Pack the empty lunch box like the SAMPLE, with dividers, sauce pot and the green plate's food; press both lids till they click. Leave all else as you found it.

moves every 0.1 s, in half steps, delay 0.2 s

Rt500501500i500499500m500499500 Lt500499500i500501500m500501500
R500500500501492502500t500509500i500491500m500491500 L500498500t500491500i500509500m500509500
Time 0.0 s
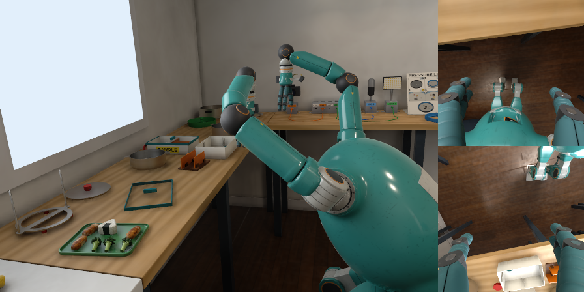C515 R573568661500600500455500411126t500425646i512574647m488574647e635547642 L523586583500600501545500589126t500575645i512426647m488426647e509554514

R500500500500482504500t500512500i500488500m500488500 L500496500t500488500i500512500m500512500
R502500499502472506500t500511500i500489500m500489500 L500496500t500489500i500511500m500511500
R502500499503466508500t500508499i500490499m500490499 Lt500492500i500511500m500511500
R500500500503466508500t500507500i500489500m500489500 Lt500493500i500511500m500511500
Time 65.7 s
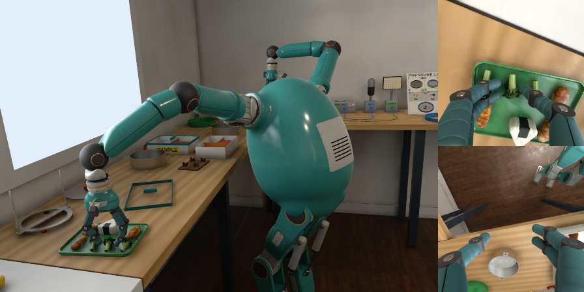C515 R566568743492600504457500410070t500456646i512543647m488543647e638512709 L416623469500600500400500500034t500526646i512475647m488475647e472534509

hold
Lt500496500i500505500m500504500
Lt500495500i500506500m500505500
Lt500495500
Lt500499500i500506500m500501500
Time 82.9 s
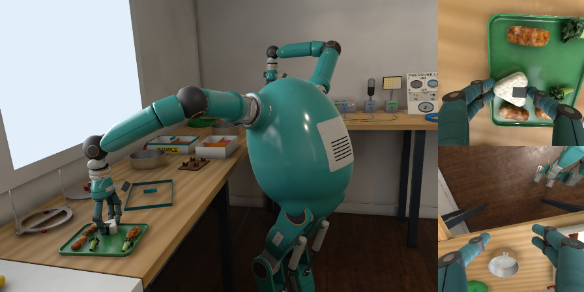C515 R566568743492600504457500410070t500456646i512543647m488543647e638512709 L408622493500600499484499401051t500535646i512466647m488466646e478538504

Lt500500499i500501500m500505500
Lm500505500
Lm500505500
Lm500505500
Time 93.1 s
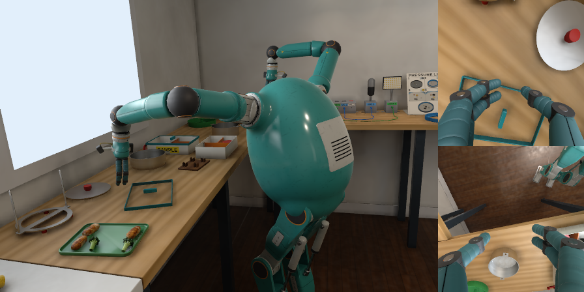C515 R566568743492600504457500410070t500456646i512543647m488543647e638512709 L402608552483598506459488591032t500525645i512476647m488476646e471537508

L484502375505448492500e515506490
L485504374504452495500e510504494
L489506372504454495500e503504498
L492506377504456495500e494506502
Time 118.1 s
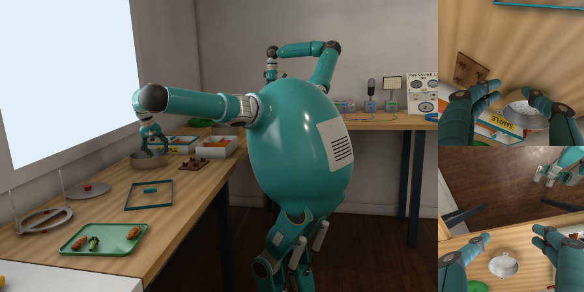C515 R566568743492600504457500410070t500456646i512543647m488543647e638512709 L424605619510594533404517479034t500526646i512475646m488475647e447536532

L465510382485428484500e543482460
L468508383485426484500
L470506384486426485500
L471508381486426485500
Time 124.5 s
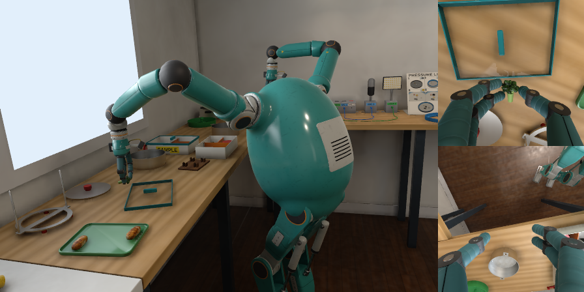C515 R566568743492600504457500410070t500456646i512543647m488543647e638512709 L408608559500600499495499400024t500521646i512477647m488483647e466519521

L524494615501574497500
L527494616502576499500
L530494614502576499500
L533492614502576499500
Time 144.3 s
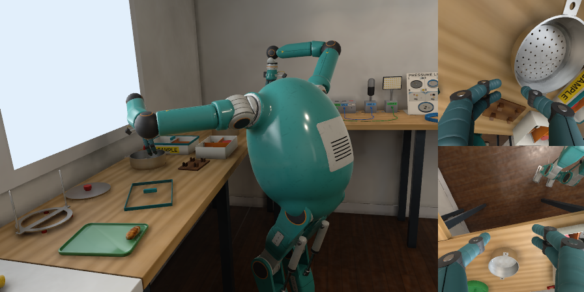C515 R565568743492600504457500410070t500456646i512543647m488543647e638512709 L416605633516596521480482596032t500525646i512476647m488476646e434561552

L446510387487472494500
L455510382488472496500
L465510380488474496500
L476508378488474496500
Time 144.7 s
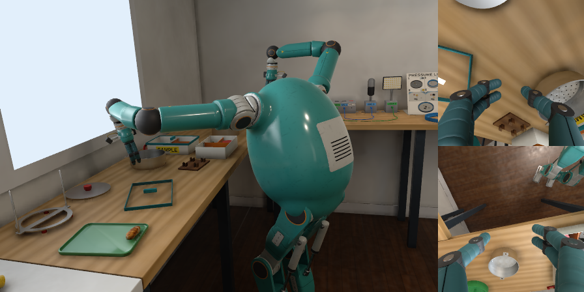C515 R565568743492600504457500410070t500456646i512543647m488543647e638512709 L401607609517597517459491591032t500525646i512476647m488476646e438555541

L485506377488472496500
L497504373489472498500
L505502375489472498500
L514500377487474499500
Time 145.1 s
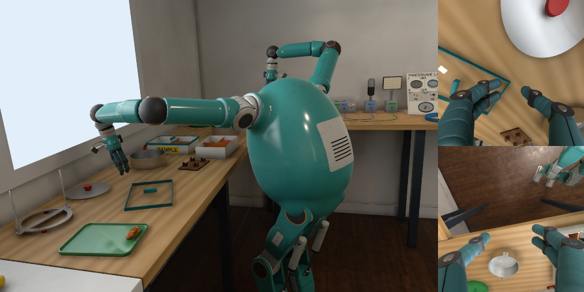C515 R565568743492600504457500410070t500456646i512543647m488543647e638512709 L395609582517598512441500581032t500525646i512476647m488476646e445544531

L521500374487474499500e540426496
L530500376489474498500
L535500380491474497500
L541500379489474498500
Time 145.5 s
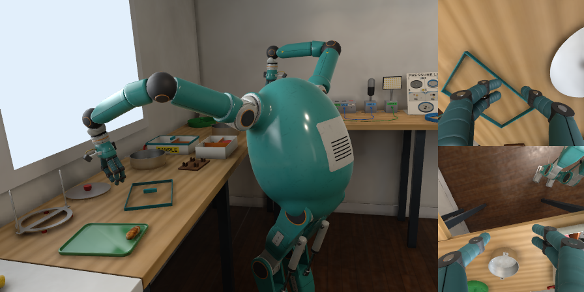C515 R566568743492600504457500410070t500456646i512543647m488543647e638512709 L398610554516598507426508567032t500525646i512476647m488476646e455526528

L547502382489476498500
L552502385490478499500
L557504385490478499500
L558506387490478499500
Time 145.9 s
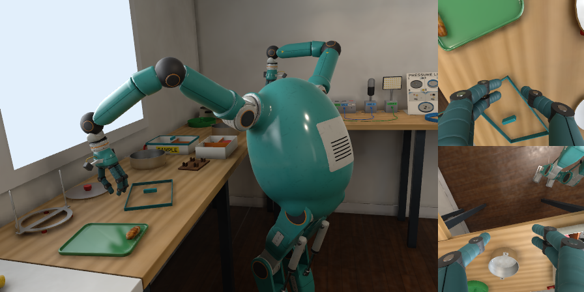C515 R566568743492600504457500410070t500456646i512543647m488543647e638513709 L406610528517598503415513550032t500525646i512476647m488476646e462516528

L560506390490478499500
L559506393490480499500
L558506398491484501500
L545504426493488500500
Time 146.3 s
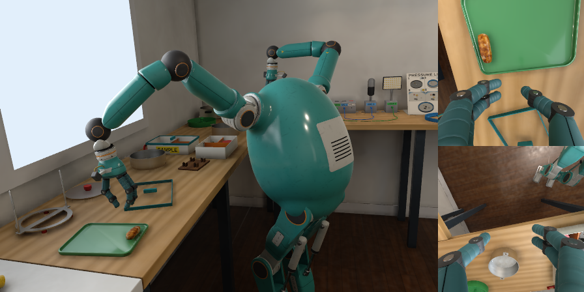C515 R566568743492600504457500410070t500456646i512543647m488543647e638513709 L419611502517599499407516534032t500525646i512476647m488476646e467512527

L527502454497492499500
L512502478497496499500
hold
hold
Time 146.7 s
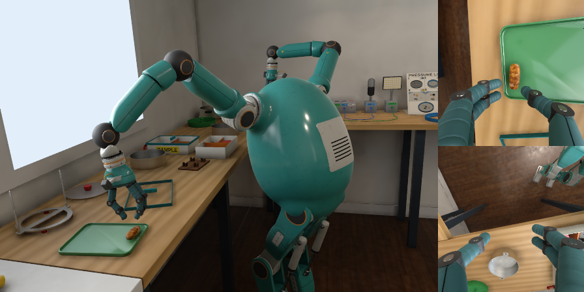C515 R566568743492600504457500410070t500456646i512543647m488543647e638513709 L429612485517599497404517524032t500525646i512476647m488476646e468512525

L500500500
L500502500
L498516501500502500500
L494530502
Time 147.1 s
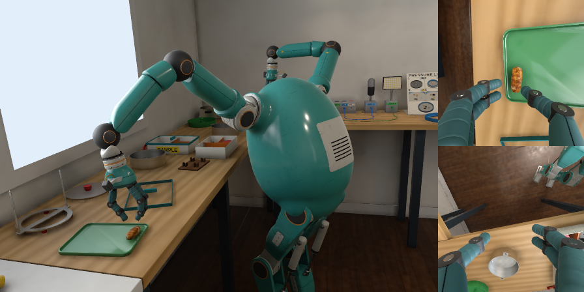C515 R566568743492600504457500410070t500456646i512543647m488543647e638513709 L429612484517598496404518523032t500525646i512476647m488476646e468512525

L494542502502502499500
L498544501
L500536500
L500524500
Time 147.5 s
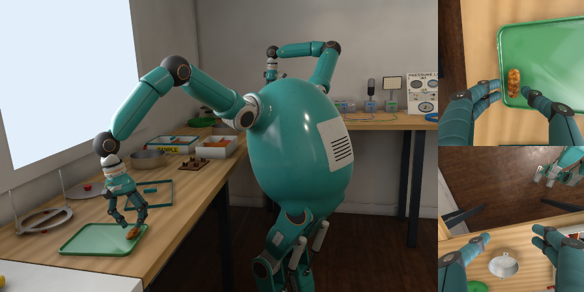C515 R565568743492600504457500410070t500456646i512543647m488543647e638513709 L428619485518598496405518524032t500525646i512476647m488476646e466516524

L500510500
L500504500
hold
Lt500496500i500504500m500504500
Li500505500
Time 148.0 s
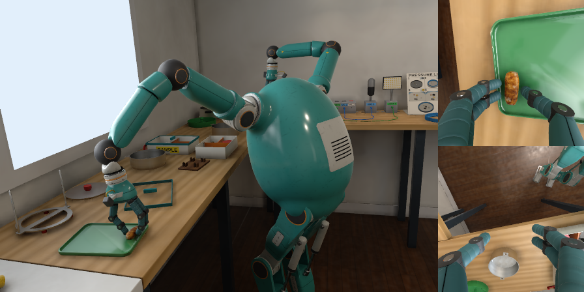C515 R566568743492600504457500410070t500456646i512543647m488543647e638512709 L428624485517598496405517524031t500525645i512476647m488476646e464519523

Lt500496500m500504500
Lt500496500i500505500m500505500
Lt500496500i500505500
Lt500496500i500505500m500504500
Lt500501500i500500499m500501500
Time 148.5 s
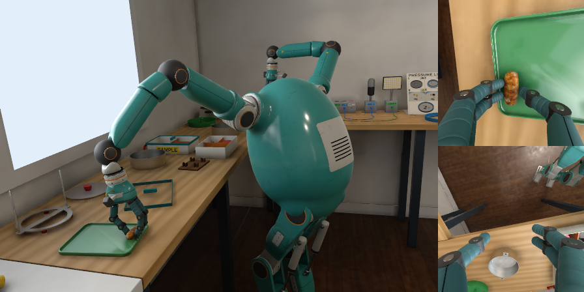C515 R566569743492600504457500410070t500456646i512543647m488543647e638513709 L428624485517598496405518524022t500520645i512481647m488480646e464519523

Lt500498499i500503499m500502499
Lt500495498i500504498m500504498
Lm500503499
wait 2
L500480500
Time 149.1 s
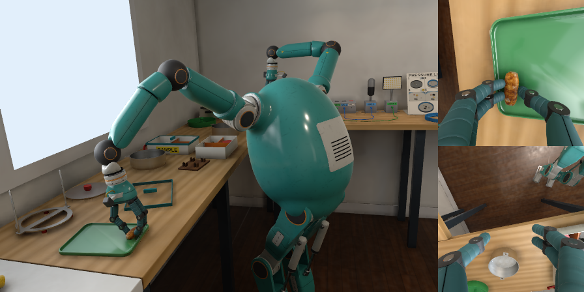C515 R566568743492600504457500410070t500456646i512543647m488543647e638513709 L428624485517598496405518524019t500519645i512483646m488483646e464519523

L497460507m500503499
L480446532501506502500
L462442560503514501500
L447450584503518501500
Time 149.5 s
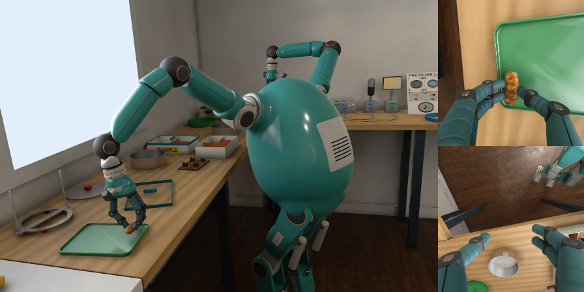C515 R565568743492600504457500410070t500456646i512543647m488543647e638513709 L428618486517598496405518525019t500518645i512483646m488483646e465516524

L442466599503518501500e503486512
L439482608506520501500
L440492610506522501500
L445500614506524501500
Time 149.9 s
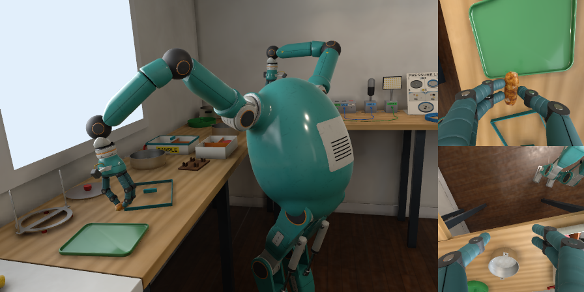C515 R565569743492600504457500410070t500456646i512543647m488543647e638512709 L416609505516599496409516538019t500518645i512483646m488483646e467511527

L447502617504524502500
L451502620504524502500
L457502618506526501500
L462500622507526503500
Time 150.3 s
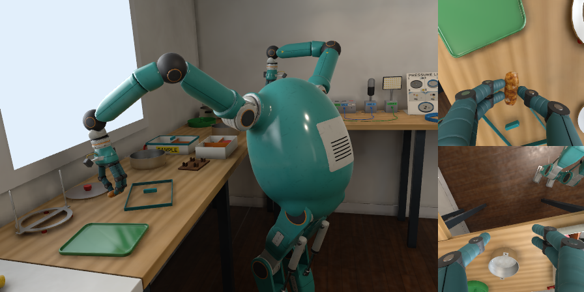C515 R566568743492600504457500410070t500456646i512543647m488543647e638513709 L404608531514599496417514554019t500518645i512483646m488483646e463514529

L467500623507526503500
L473500624506528501500
L480500627504528502500
L488498626505528504500e449620509
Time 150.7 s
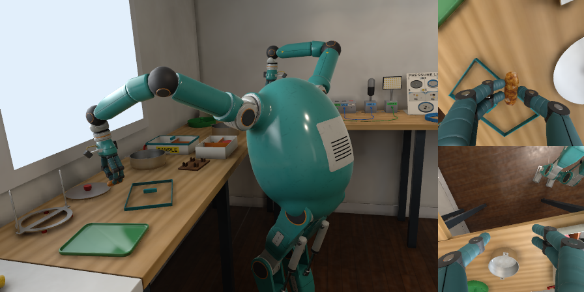C515 R566568743492600504457500410070t500456646i512543647m488543647e638512709 L397608558512599497430511570019t500518645i512483646m488483646e455524529

L497496628505528504500
L508494628504528502500
L520494627504530502500
L531492623504530502500
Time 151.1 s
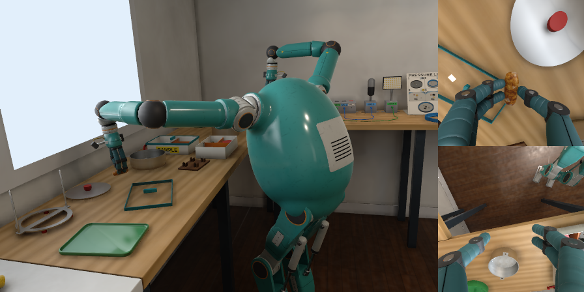C515 R565568743492600504457500410070t500456646i512543647m488543647e638513709 L395607585510599498446507584019t500518645i512483646m488483646e444549532

L541490619504528502500
L552490614504528502500e477512567
L561490610504530502500e480494565
L573488605504530502500e483494563
